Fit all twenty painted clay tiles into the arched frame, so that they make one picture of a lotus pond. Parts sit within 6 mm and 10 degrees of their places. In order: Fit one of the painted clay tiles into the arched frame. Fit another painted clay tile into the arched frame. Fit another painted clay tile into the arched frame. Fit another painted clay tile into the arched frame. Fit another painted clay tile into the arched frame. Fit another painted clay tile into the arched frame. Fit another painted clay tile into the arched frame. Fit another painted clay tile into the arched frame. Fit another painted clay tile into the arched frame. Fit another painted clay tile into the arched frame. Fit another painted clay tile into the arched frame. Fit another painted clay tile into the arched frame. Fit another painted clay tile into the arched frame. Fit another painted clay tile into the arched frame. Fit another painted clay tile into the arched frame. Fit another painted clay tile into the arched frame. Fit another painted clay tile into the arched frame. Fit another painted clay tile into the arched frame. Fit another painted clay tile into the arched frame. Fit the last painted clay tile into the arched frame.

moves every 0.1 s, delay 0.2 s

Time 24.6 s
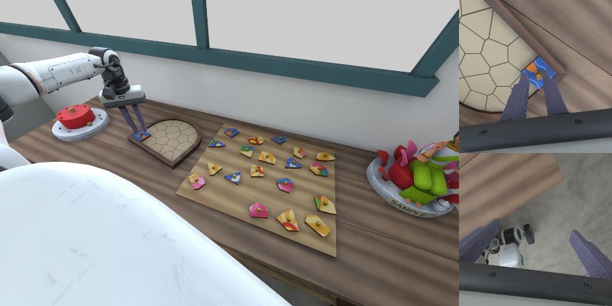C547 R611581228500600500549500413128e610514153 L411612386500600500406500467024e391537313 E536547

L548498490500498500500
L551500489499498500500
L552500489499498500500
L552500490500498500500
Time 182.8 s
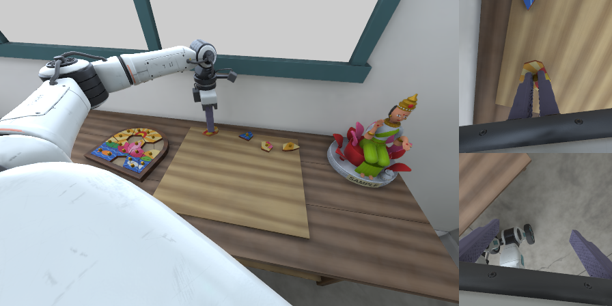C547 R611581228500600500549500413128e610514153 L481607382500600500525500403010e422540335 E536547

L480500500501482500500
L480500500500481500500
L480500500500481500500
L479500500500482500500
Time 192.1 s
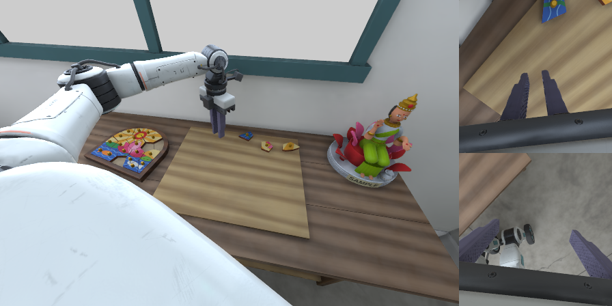C547 R611582228500600500549500413128e610514153 L490609377499600499567500426024e428544336 E536547

L528500509500519500500
L528502509501519500500
L528503509501518500500
L528505510500518500500
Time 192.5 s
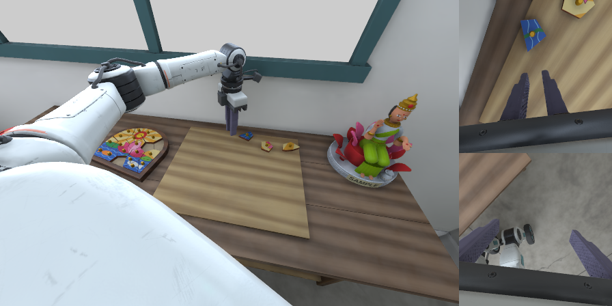C547 R611581228500600500549500413128e610514153 L503609380500600499543499410024e441544339 E536547

L526506510500519499500
L521506509501519499500
L516505508501518500500
L511505506501513500500
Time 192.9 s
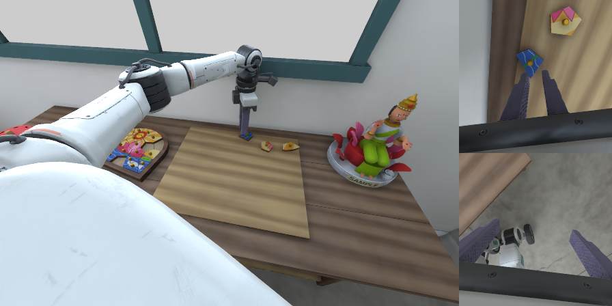C547 R611582228500600500549500413128e610514153 L516612385500600499512499401024e456544339 E536547

L506504503501508500500
hold
L500501501500501500500
hold
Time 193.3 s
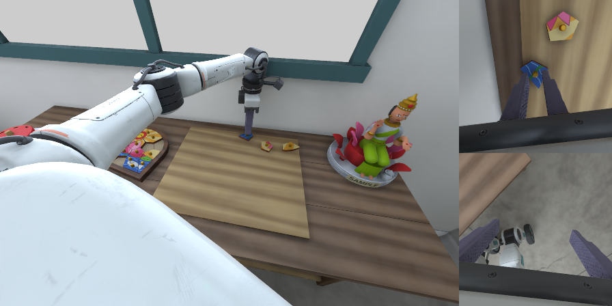C547 R611582228500600500549500413128e610514153 L520614387500600500495500400024e463545338 E536547

hold
L500504500
L499508500
L499511500
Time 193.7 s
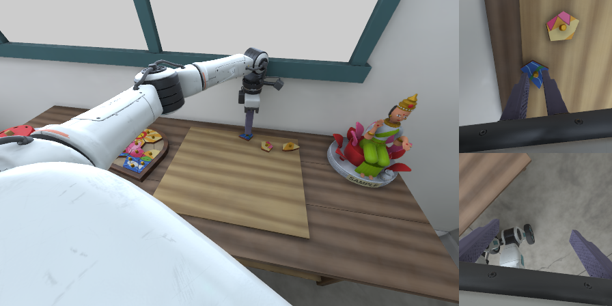C547 R611582228500600500549500413128e610514153 L520614387500600500494500400024e464545337 E536547

L500510500
L500506500
L500503500500500500484
L500502500
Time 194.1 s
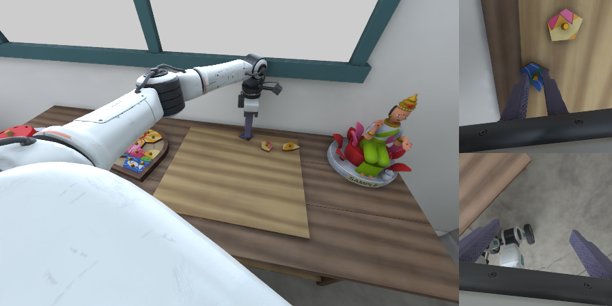C547 R611582228500600500549500413128e610514153 L520618387500600500494500400024e464546337 E536547

L500503500
hold
hold
L501500500500500500496
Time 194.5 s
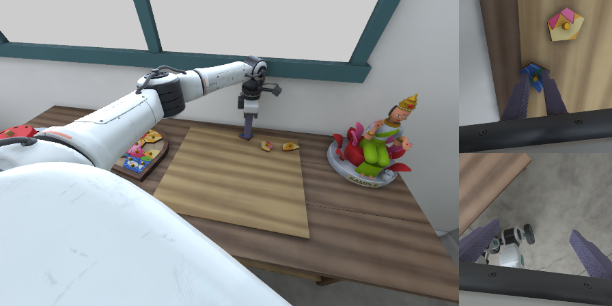C547 R611582228500600500549500413128e610514153 L520619387500600500494500400012e464547337 E536547

hold
L500500500500500500496
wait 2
L500493500
L499487500
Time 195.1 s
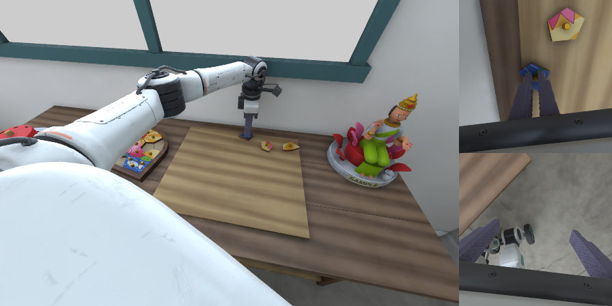C547 R611582228500600500549500413128e610514153 L520619387500600500494500400010e464547337 E536547

L496483499500497500500
L491483497500493500500
L484484495500488500500
L476487493499484500500
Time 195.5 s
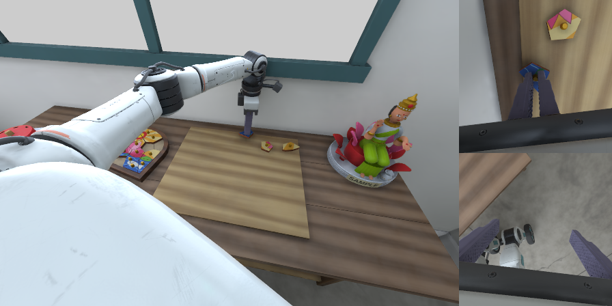C547 R611582228500600500549500413128e610514153 L519615387499600500496500400010e463545338 E536547

L470489491499482500500
L465491489499481500500
L463495489500481500500
L463499489500481500500
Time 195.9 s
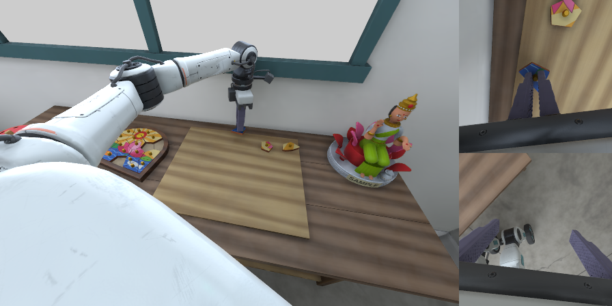C547 R611582228500600500549500413128e610514153 L509609384500600500518500402010e449543339 E536547

L463501488499482500500
L463500488499482500500
L463500489499481500500
L463500490499481500500
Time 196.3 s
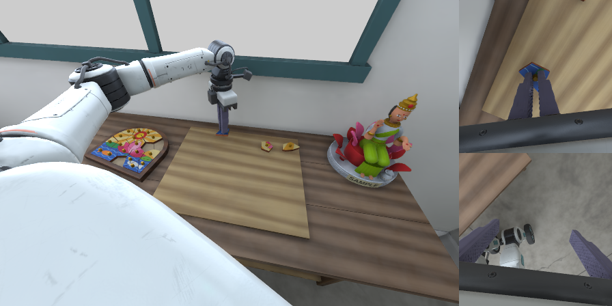C547 R611582228500600500549500413128e610514153 L493607379500600501545500411010e431543337 E536547

L463500489499482500500
L463500488499482501500
L463500489500482501500
L463500489500482500500
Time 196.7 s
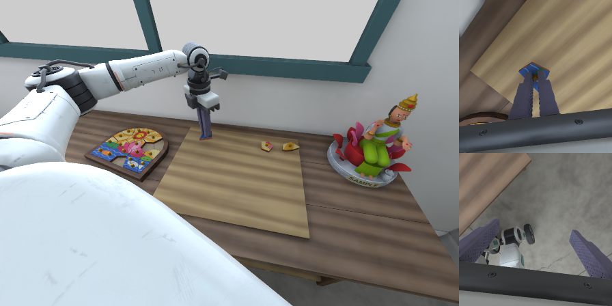C547 R611582228500600500549500413128e610514153 L479607375500600500566500425010e415543331 E536547

L463500489500481500500
L463500489499481500500
L463500489499482500500
L463500489500482500500
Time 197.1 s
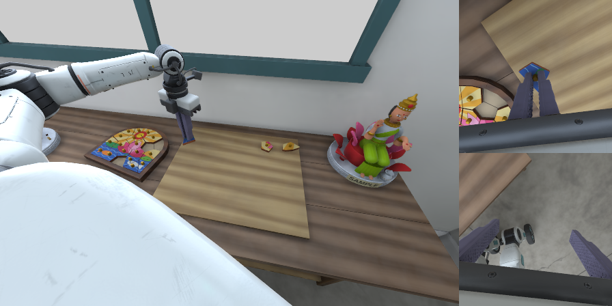C547 R611582228500600500549500413128e610514153 L462607370500600500585500447010e401541323 E536547

L463500489500482501500
L463500489499482501500
L463500489499481500500
L463500489500481500500
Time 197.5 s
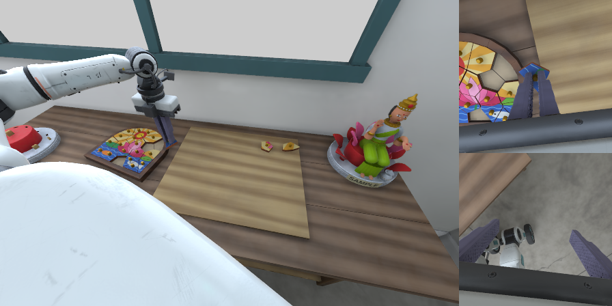C547 R611582228500600500549500413128e610514153 L444607365500600500597500476010e390537312 E536547

L463500489500482500500e483494474
L463500489500482500500e484496472
L463500489500482500500
L463502488499482501500
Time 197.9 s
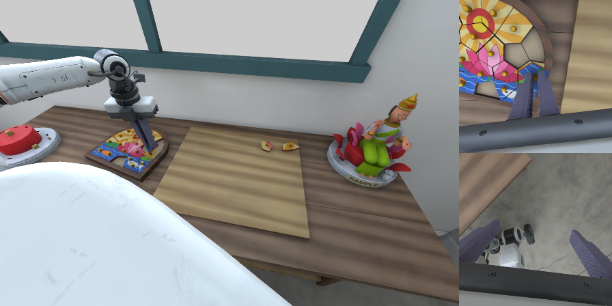C547 R611582228500600500549500413128e610514153 L429607361500600500600500501010e382534301 E536547

L463504489500482501500
L465505490500482501500
L470506491500481500500
L477506494500482500500
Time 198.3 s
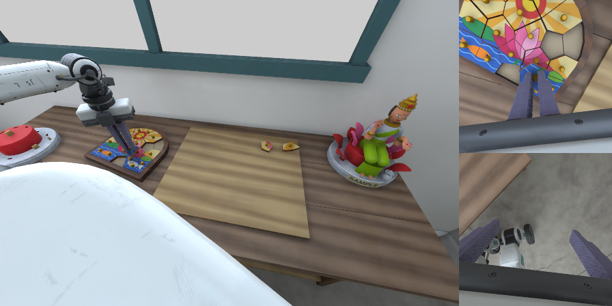C547 R611582228500600500549500413128e610514153 L411608355500600500595500532010e376531289 E536547

L485505496500488500500
L492503497500493500500
hold
hold
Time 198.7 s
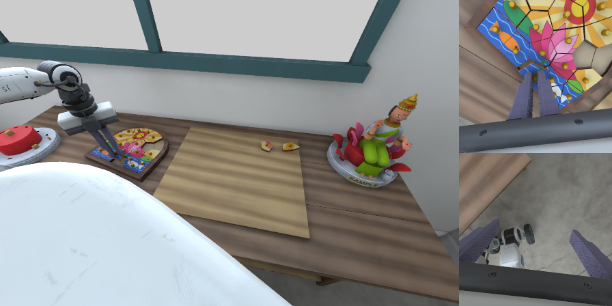C547 R611582228500600500549500413128e610514153 L401611352500600500585500553010e375529283 E536547

L500500500
hold
L500501500
L500505500
L501510500
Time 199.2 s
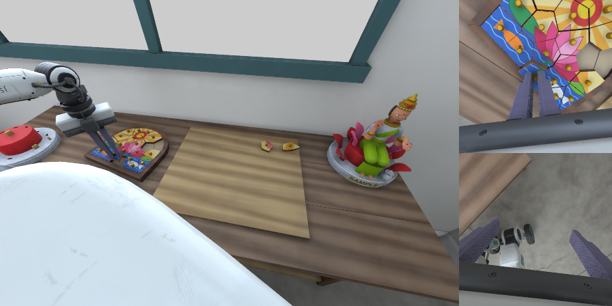C547 R611582228500600500549500413128e610514153 L400611352500600500582500557010e374529283 E536547

L501511500
L500510500
L500508500
L500507500e500504501
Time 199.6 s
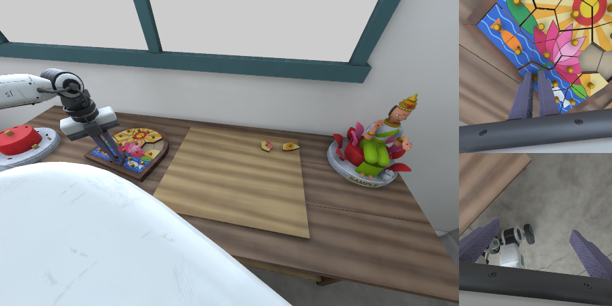C547 R611582228500600500549500413128e610514153 L400615352500600500583500556010e375529283 E536547

L500505500
L500503500
hold
hold
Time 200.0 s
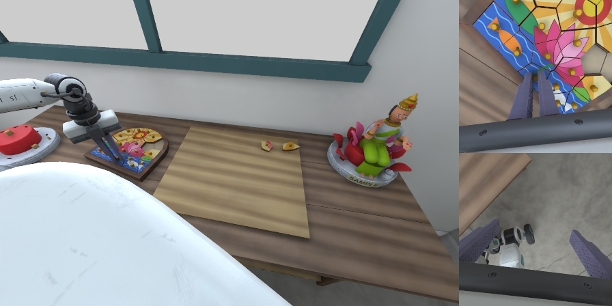C547 R611581228500600500549500413128e610514153 L400618352500600500583500557010e375529284 E536547

L500500500500500500514
hold
hold
hold
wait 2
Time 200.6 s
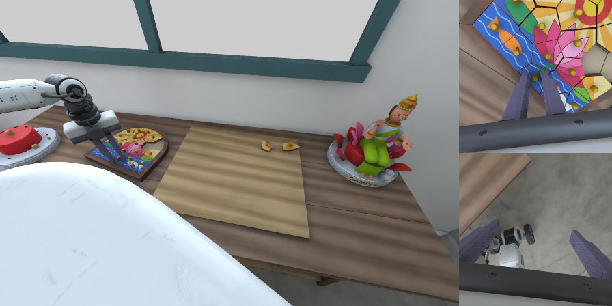C547 R611581228500600500549500413128e610514153 L400618352500600500583500557024e375529284 E536547

L500493500
L501486500
L505484501
L512486502500499500500
L524489504
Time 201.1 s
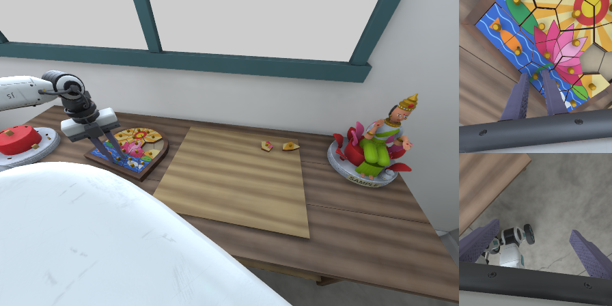C547 R611581228500600500549500413128e610514153 L400615352500600500583500556024e374529283 E536547

L534492505500499500500
L544495506500498500500
L551498508500498500500
L554500508499498500500
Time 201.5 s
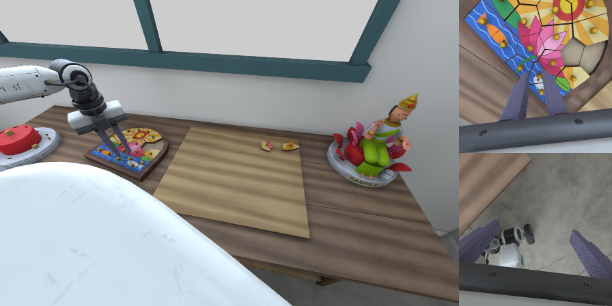C547 R611581228500600500549500413128e610514153 L410610353500600500582500558024e376530287 E536547

L554501508499498500500
L554500508500498500500
L554500508
L554500507500498499500
